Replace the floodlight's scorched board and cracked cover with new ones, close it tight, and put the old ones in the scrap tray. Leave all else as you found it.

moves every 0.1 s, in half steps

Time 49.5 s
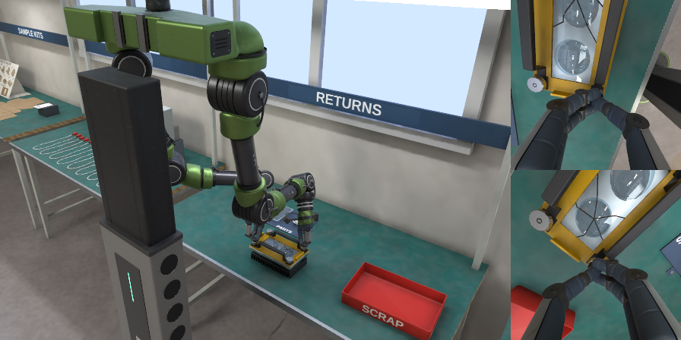C527 R547744576501600504474497597000t500498643i512503645m488502645e499668520 L499744585502600502453502412000t500502644i512499645m488497645e425667582

R503518496491342500500 L499520498495342503500t500493497i500505498m500507498
R503518496495340498500 L499518498496340502500
R503518496496340497500t500507497 L501520497498340501500
R504518498499340498500 L502518499498340501500
R504514498499348498500 L500516500499348498500
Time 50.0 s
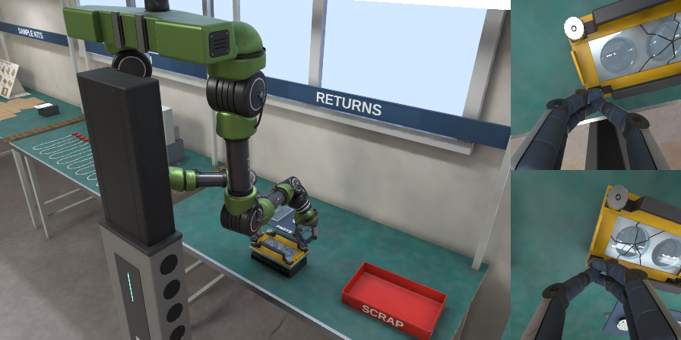C527 R547744576499600500402499520000t500498643i512503645m488501645e490669507 L500744585499600501558502419000t500502644i512499645m488497645e409669578

R504510498501362497500 L501510502499362498500
R504504500500386496500 L503506501498386496500
R504500500500454496500 L502500499498454496500i500504498m500506498
R506494499501528497500 L502496499498528496500t500494497
R504492498499590498500 L501492497497590499500t500495498i500504498m500505498
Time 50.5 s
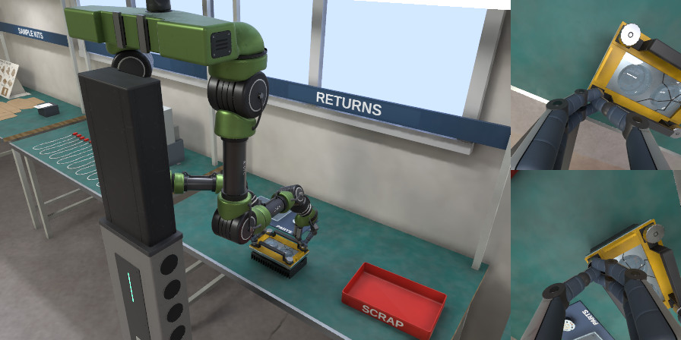C527 R547744576499600500407499463000t500498644i512503646m488502646e486669499 L499744585499600501593501464000t500503644i512498646m488498646e401669577

R504492498499626498500t500506498i500494498m500495498 L501492497497626499500i500504498
R501494497499644498500i500495498 L500494496497644499500
R501496497499652498500t500505498i500496498m500496498 L498496496497652499500t500495498m500504498
R498498496499656498500t500502499i500497499m500498499 L499498498497656499500i500504498
R499498498499656498500 L499498498497656499500
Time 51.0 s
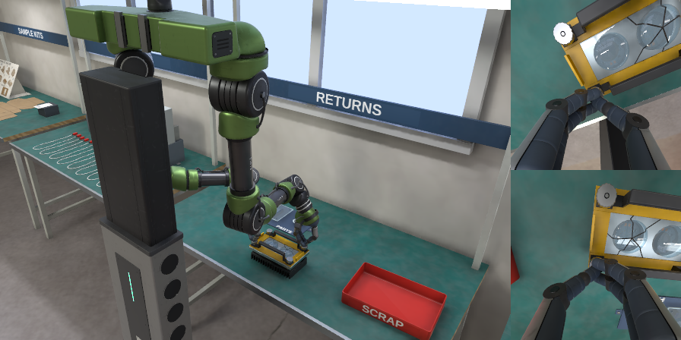C527 R548743576499600501417499556000t500498644i512503646m488503646e493669511 L499743585500600501522501403000t500503644i512498646m488497646e414669580

R496498497502656499500t500500501i500499500m500499500 L497498499499656498500t500497499i500503499m500503499
R496498495511652499500t500499501m500500499 L495498498504654494500t500500501i500501500m500501500
R492498493521650497500t500499500i500500499m500501500 L492498497509652487500t500501500i500499500m500500501
R491500491531650494500t500498500i500501500m500501500 L488500497516650477500t500501500i500499500
R491500491530650497500t500499500i500500499 L488500499519648474500t500502500i500499500m500500499
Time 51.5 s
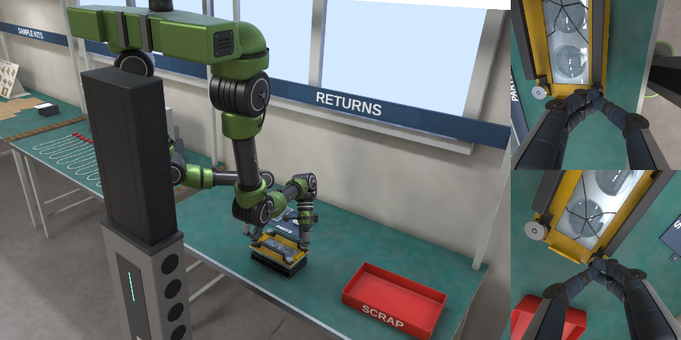C527 R547744576506599510511490599000t500496645i512504646m488504646e498668517 L499743585509600502424508436000t500504645i512496646m488496647e424668581

R493498494524652504500t500500499i500499500m500499500 L489500501519650480500t500501500
R496498500512652512500 L496498502517652494500i500500499m500500499
R499498507498652523500 L502500504516652515500t500499499i500501499m500501499
R502498510488632530500t500501500i500498499 L506500504515652528500
R503496507483594530500 L508498503513650532500i500501500
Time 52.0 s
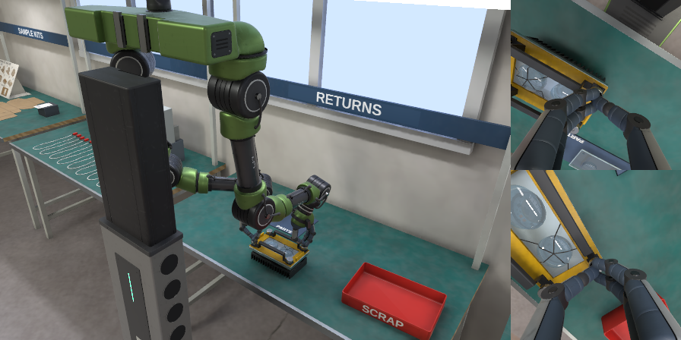C527 R547743576509599507592489537000t500496644i512503646m488503646e500668517 L498743585513599499408512538000t500504644i512496646m488496646e423668578

R502496504486554522500t500501500i500499499 L505498502512650525500
R499496498 L502498499508652516500
Rt500500499 L497498499505654506500m500501500
L496498500503656501500
L496498502502656499500
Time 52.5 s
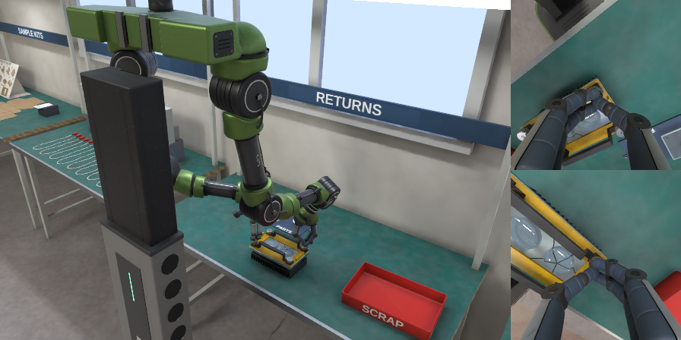C527 R547743576500600500599500514000t500496644i512503646m488503646e504667520 L500743585499600499491501600000t500504644i512497646m488496646e417669576

L498500501499656498500
Rt500501500 L502500499499650498500
L501500497498642496500
L501498497500626496500
R497498499 L500496500500574496500
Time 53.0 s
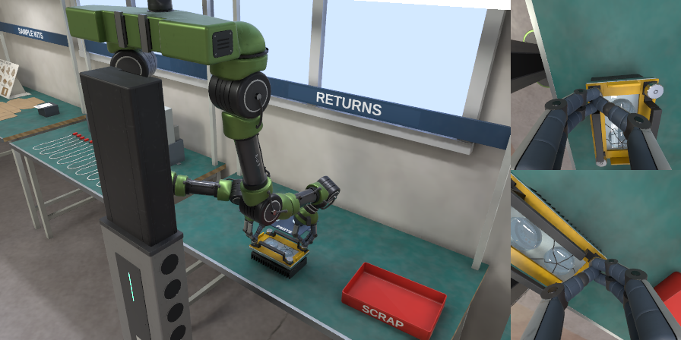C527 R547743576500600500599500514000t500496644i512503646m488503646e504667520 L500743585498600500582502557000t500504644i512497646m488496646e402669578

L500494500500516496500
L498496501499484498500i500500499
Rm500501500 Li500500499
Rt500500499 Li500499500
Rt500500499 Li500500501
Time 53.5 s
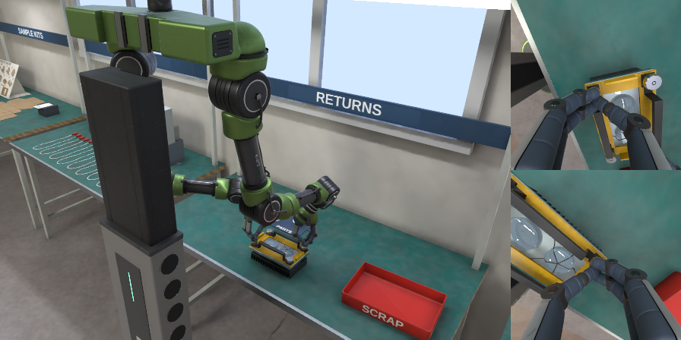C527 R547743576500600500599500514000t500496644i512503646m488503646e504667520 L500743586500600500585500553000t500504644i512496646m488496646e400669578

Rt500499500
Rt500500501
Rt500499501i500502500m500502500 Lt500502500i500499500m500499500
R498498501t500491501i500509501m500510501 L499498498t500510502i500491501m500491501
R499500503t500481501i500519501m500519501 L499500498t500519502i500481501m500482501
R499506503t500479501i500520501m500521501 L499508498t500521501i500479500m500480500
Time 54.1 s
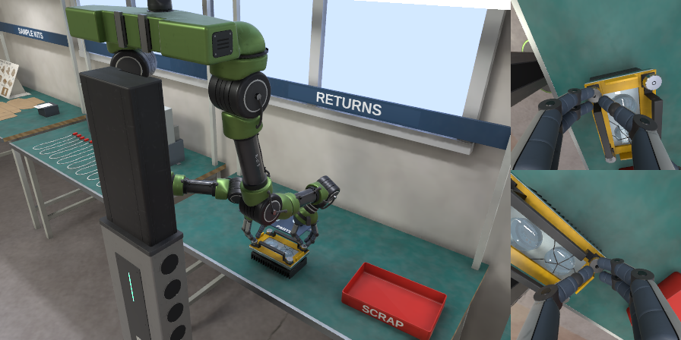C527 R547743576500600500599500514014t500484645i512514647m488515647e504667520 L500743585500600500585500553014t500516646i512485647m488486647e400669578

R498514501m500515500 L497516499i500485500m500485500
R499520498m500507500 L497522499t500507500m500492500
R499522498t500498500 L497522499t500502500m500497500
R499518498 L497520499
R497514499 L497514499i500500499
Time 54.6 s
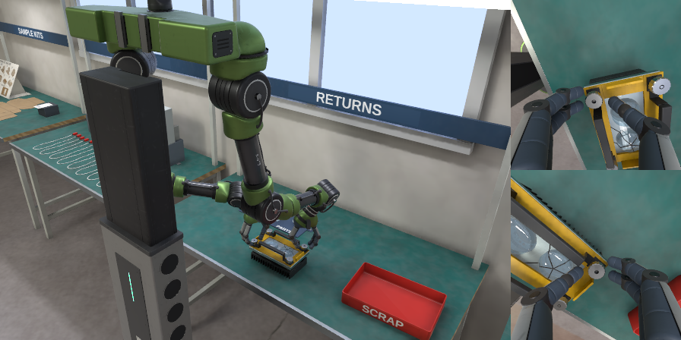C527 R547747576500600500599500514035t500473645i512525647m488525647e505667521 L500747585500600500585500553035t500527645i512474647m488475647e401669578

Rt500501501i500499500m500499500 L500508500t500499500i500501500
hold
Rt500501500
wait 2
Rt500508500i500492500m500492500 Lt500493500i500508500m500507500
Rt500502499i500498499m500498499 Lt500495500i500503500m500503500
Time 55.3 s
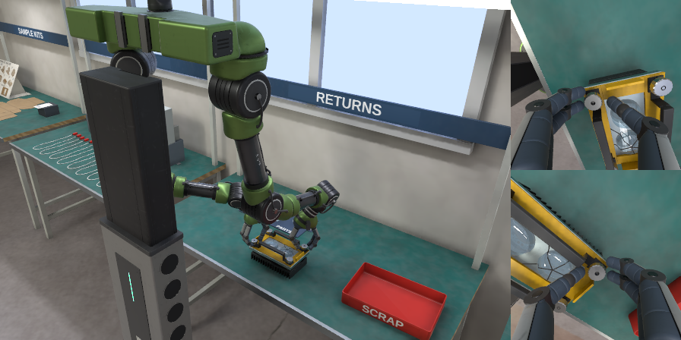C527 R547748576500600500599500514026t500478646i512521647m488521647e505667521 L500748586500600500585500553028t500523646i512478647m488478647e402669578

Rt500505499i500495499m500495499 Lt500495499i500504499m500504499
Rt500505500i500494500m500494500 Lt500495500i500506500m500505500
Rt500503500i500496500m500496500
Rt500503500i500496500m500496500 Lt500496500i500505500
Rt500501499i500499499m500498499 Lt500499500i500502499m500501500
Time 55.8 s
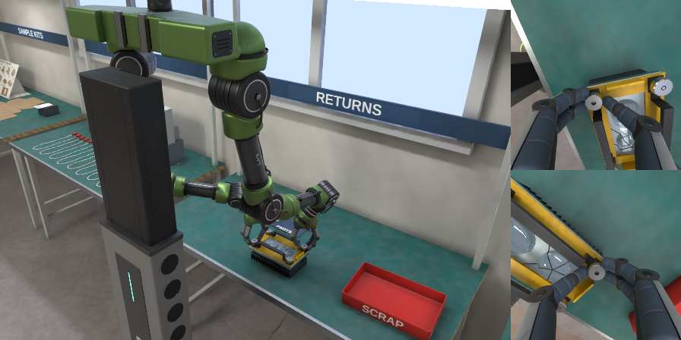C527 R547748576500600500599500514019t500481645i512516646m488518647e505667521 L500748585500600500585500553019t500518646i512482648m488481647e402669578

Rt500505498i500496498m500495498 Lt500495498i500505498m500504498
Rt500509497i500494498m500492497 Lt500491496i500508497m500507497
Rt500510497i500494498m500492497 Lt500490496i500509497m500508497
Rt500506498i500497499m500494498 L497498499t500490496i500510496m500509497
R499496498 L497496499t500491497i500510497
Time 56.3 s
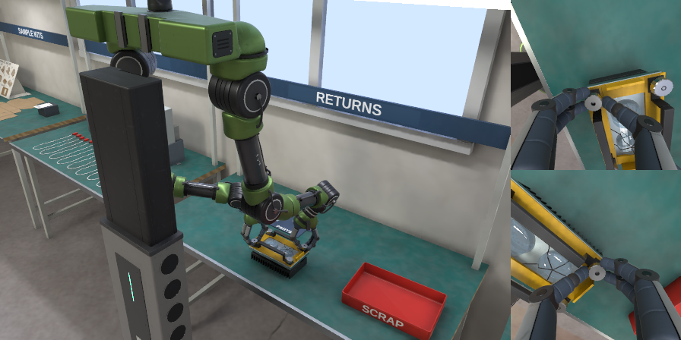C527 R547748576500600500599500514016t500483644i512515646m488517646e505667521 L500748586500600500585500553017t500516645i512483647m488482646e402669578

R499494498 L497494499
R499490498 L497492499i500509497
L499492498
hold
L499496498
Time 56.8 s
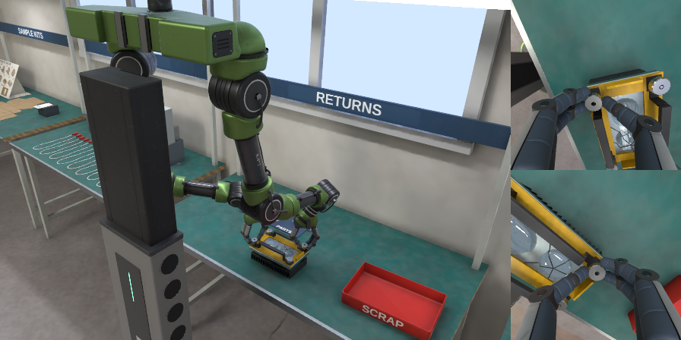C527 R547747576500600500599500514016t500483645i512515646m488517646e505667521 L500747585500600500585500553017t500516645i512483647m488482646e401669578

hold
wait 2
R497492499 L497492499
R497484499 L497482499
R497476499503500496500 L497468499
R499470498506502493500 L500458504502498499500
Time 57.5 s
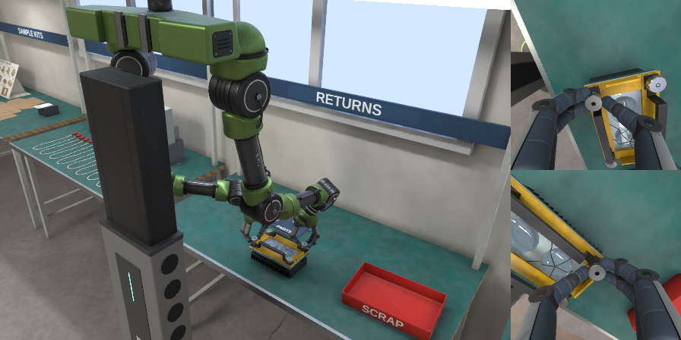C527 R547745576500600500599500514016t500483645i512515646m488517646e504667520 L500744585500600500585500553017t500516645i512483647m488482646e401669578

R508462494512506488500 L506456531502484499500
R522456485516514483500 L515462566500468500500
R548466466515530484500 L527474604500442500500
R569484445508546489500 L534486632500424500500
R575508420502552499500 L539496649503414501500
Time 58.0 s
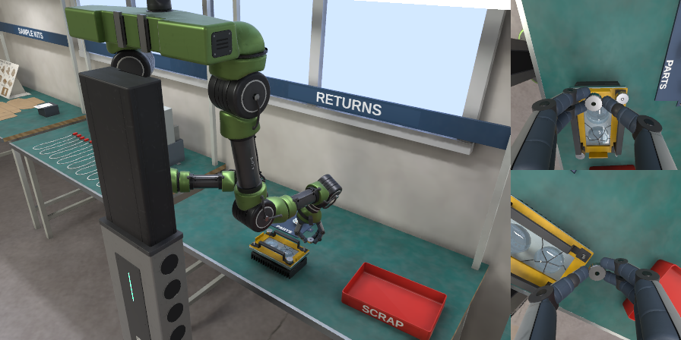C527 R553738572510599508599490500016t500483645i512515646m488517646e499669514 L503738600500600499568500574017t500516645i512483647m488482646e407669578

R566530409497548508500 L540504656503412501500
R542564420493528512500 L537530644503418501500
R519592447492510515500t500506498i500496499m500493498 L529562623502430499500
R502608472491498513500t500507498i500495499m500492498 L518598580502454499500
R499602487494496510500t500509497i500494498m500492497 L509620542
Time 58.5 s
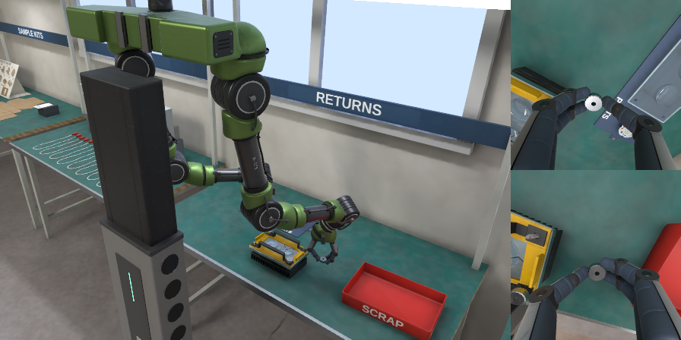C527 R563752558503600502598497481016t500483645i512515646m488517646e506668515 L511746627500600500520500598017t500516645i512484647m488482646e428667585

R496584495496496506500 L500616513
R497564499497498504500i500494498m500491497 L496598502
R497544499 L496568497
R497528499498498501500 L496544497
R497514499t500507498i500495499m500492498 L496522497
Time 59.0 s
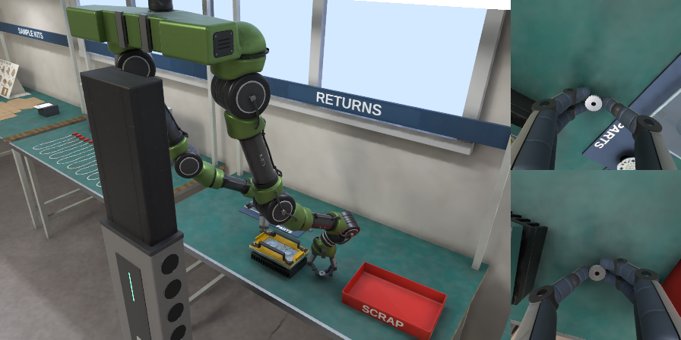C527 R562765558500600500598500482015t500483644i512514646m488517646e514665519 L511765629500600500517500599017t500516645i512484647m488482646e439663589

Rt500505499i500496499m500494498
R498500501
Rt500506498
Ri500497499
hold
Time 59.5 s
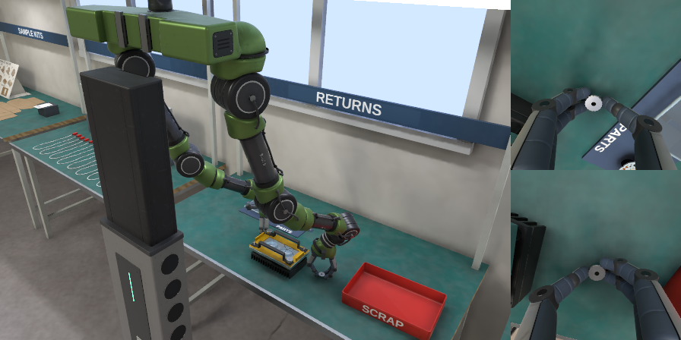C527 R562766558500600500599500483016t500482645i512514646m488517646e515665520 L511766629500600500517500599016t500516645i512484647m488482646e440662589

hold
Rt500505499m500495499 Lt500493498i500506498m500507498
Rt500502500i500499500m500498500 Lt500498499i500502499m500502499
Rt500499500i500501500m500501500 Lt500501500i500499500m500499500
Rt500498500i500502500m500502500 Lt500502500i500498500m500498500
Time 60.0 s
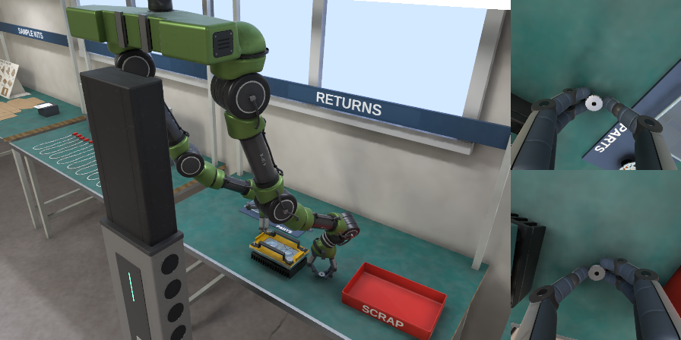C527 R562766558500600500599500483018t500482645i512515646m488517647e515665520 L511766629500600500517500599019t500518645i512483646m488481646e440662589

Rt500497500i500504500m500503500 Lt500503500i500496500m500496500
Rt500496500i500505500m500504500 Lt500503500i500496500m500496500
Rm500504500 Lt500503500i500496500
Rm500504500
Rm500504500
